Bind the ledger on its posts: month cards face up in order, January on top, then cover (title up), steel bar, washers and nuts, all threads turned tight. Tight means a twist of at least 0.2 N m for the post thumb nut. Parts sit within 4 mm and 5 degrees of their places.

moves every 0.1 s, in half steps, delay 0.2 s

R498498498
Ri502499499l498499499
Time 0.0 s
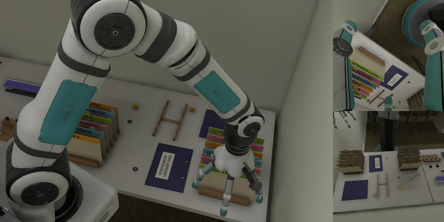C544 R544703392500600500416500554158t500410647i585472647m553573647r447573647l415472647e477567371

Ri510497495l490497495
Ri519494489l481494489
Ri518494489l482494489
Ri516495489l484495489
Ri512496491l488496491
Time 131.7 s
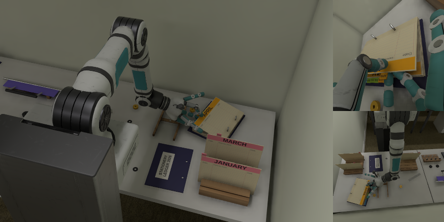C544 R537770525591540494461591513017t500483645i603466637m510513647r491513647l395466636e470650492

R476436500513512504500l496498496
R498450474520520509500i504499496
R514462461524524511500l499500499
R520470459526526510500l497499497
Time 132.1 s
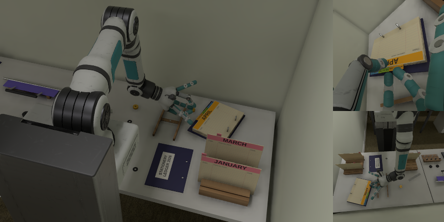C544 R530759527590543491460589522017t500484646i609465633m510513647r490514647l389464630e466636491

R520474457526526508500i502499498
R518476457524526509500l497499497
R520476457524524511500
R520474457524524511500i504499496
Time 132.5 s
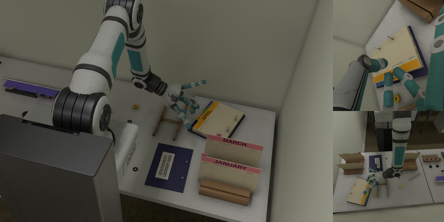C544 R533753518584552484460579546017t500484647i609465633m510513647r490513647l389464631e471625488

R520474457524526509500
R520474457526526508500
R520474457526524510500
R520474457524524511500
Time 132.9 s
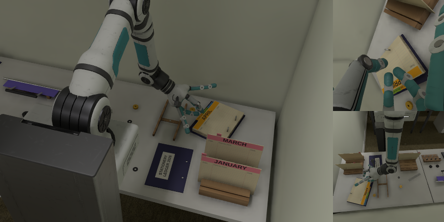C544 R537748509577561479466566567017t500484647i609465633m510513647r490513647l389464630e476615481

R520476457524524511500
R520476457524524511500
R520474457524524509500
R517474455524524509500
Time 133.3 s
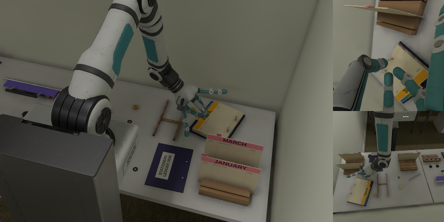C544 R541743499568571479475549584017t500484647i609465633m510513647r490513647l389464630e481604473

R517476455526524510500
R520476457526526510500
R520474457524526509500
R520474457524524509500
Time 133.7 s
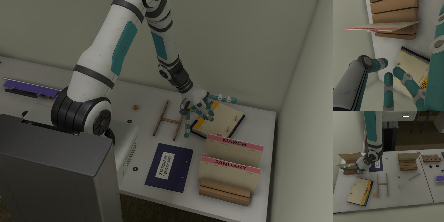C544 R545738490558579482489530595017t500484647i609465633m510513647r490513647l389464630e486595463

R517476455526524510500
R517476455526524510500
R519476455524524509500
R518482459524524509500
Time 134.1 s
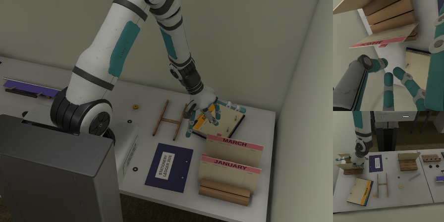C544 R549733481549586487506511599017t500484647i609465633m510513647r490513647l389464630e488587451

R513510466519518507500
R510536474513512506500
R504540485
R501528496
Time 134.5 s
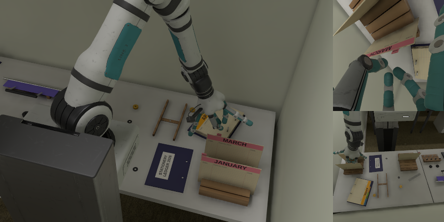C544 R552733473543590494521496598017t500484647i609465633m510513647r490514647l389464630e492586445

R498514500
hold
hold
hold
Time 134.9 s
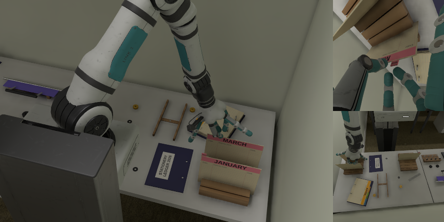C544 R552738472542591495523495597017t500484647i609465633m510513647r490514647l389464630e495589447

R500508498
R500518498
R500528498
R500534498
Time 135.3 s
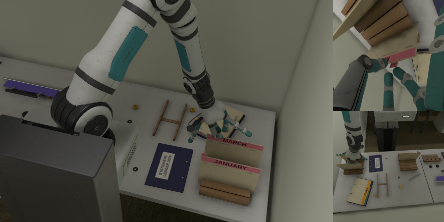C544 R552740472542591495523495597017t500484647i609465633m510513647r490514647l389464630e496590448

R498528498
R498516498
R500506498
hold
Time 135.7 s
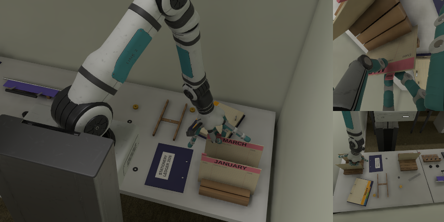C544 R552746472542591495523495597017t500484647i609465633m510513647r490514647l389464630e499594451

hold
Rt500502500m498498499r501498499l499500499
Rt500505500m496495499r503495499
hold
Rt500505500m497496500r503496500
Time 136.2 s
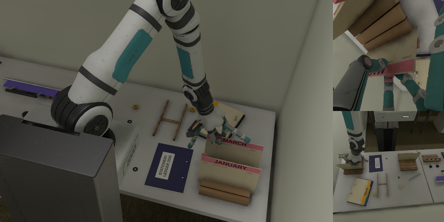C544 R552747472542591495523495597013t500486647i609465633m509512647r491512647l389464631e499595451

Rt500505500m497496500r503496500
Rt500505500m497496500r503496500
Rt500505500m495495502r504495501
Rt500501499m496496501r505495501
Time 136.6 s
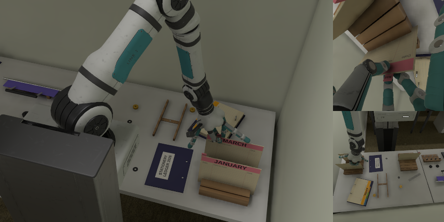C544 R552747472542591495523495597004t500492647i609465633m507508648r493508648l390464632e499595451

Rt500513491i502499498m491489490r509490491l499500499
Rt500525481i499500500m485480479r516480480l502500501
Rt500532472i496501503m480475471r520476471l505501504
Rt500530474i495502504m481476474r519476474l506502505
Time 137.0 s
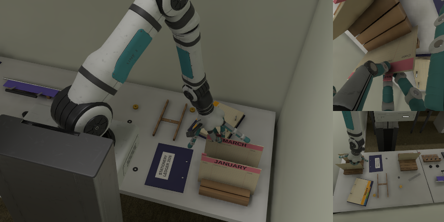C544 R552747472542591495523495597000t500494646i608465633m506506648r494506648l391465633e499595451

R498496498t500529475i496501503m481474474r519475475l504502503
R498486498i498501501l503501502
R498472498
R496448499500502500500
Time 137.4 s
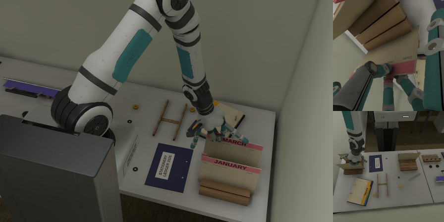C544 R552746472542591495523495597000t500496645i599468640m505507647r495507647l400468640e498594450

R492424499i502499498l498499499
R486406502
R482400503
R480398503
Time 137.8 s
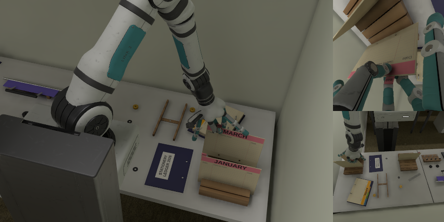C544 R551730473542591495523495597000t500496645i595469643m506507647r495507647l401468641e490583444

R481400505498498500500
R480410513491494497500
R479430521485488494500
R483468533481482493500
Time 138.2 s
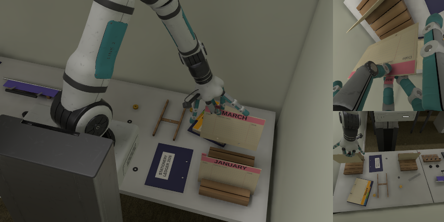C544 R546709475543590493521497598000t500496645i595469643m506507647r495507647l400467640e476573433

R489504536476480491500
R494526537474478490500
R493536535472476490500
R491538534474476490500
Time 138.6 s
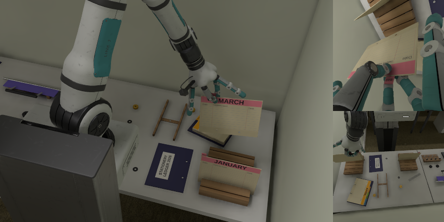C544 R544707482550585485507513599000t500496645i595469643m506507647r495507647l400467640e474575440

R491538534474478488500
R491538534474478488500
R493538533474476490500
R493538533474476492500
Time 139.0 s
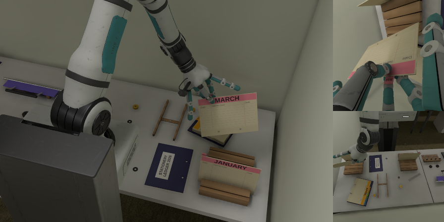C544 R542716490560577478492534594000t500496645i595469643m506507647r495507647l400467640e477583454

R491538534474476490500
R491538534474478490500
R493538531474478490500
R493538531476476489500
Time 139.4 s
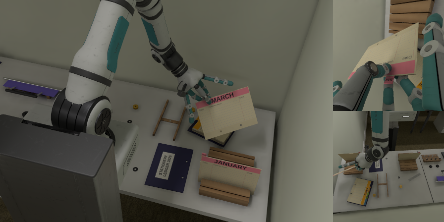C544 R541725498569567474479553582000t500496645i595469643m506507647r495507647l400467640e476594467

R493538531476476489500
R493538531474476490500
R493538533474476490500
R493538533474478490500m480475475l501501500
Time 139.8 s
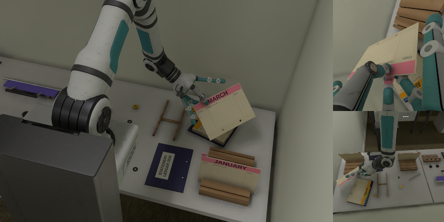C544 R539733506579557476470570565000t500496645i595469643m506507647r495507647l400467640e475606477

R493538531474478490500
R493538531474476490500l502501501
R493538531474476490500l505502503
R493538533476476489500l506502503
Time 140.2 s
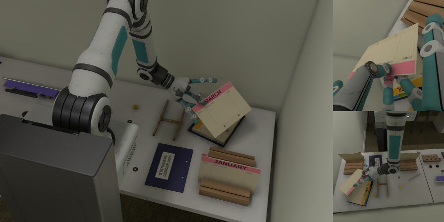C544 R538741513587546479466583544000t500496645i595469643m505507647r495507647l402468641e472620485

R493540531476476489500
R496544529474476490500l504501502
R500548526476478491500l504501502
R510550511485486494500
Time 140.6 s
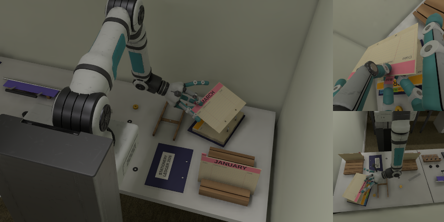C544 R537751521593535487467592520000t500496645i595469643m505507647r495507647l408470644e470634490

R517550495493492497500
R519536489
R513522490
R505508495500500500500
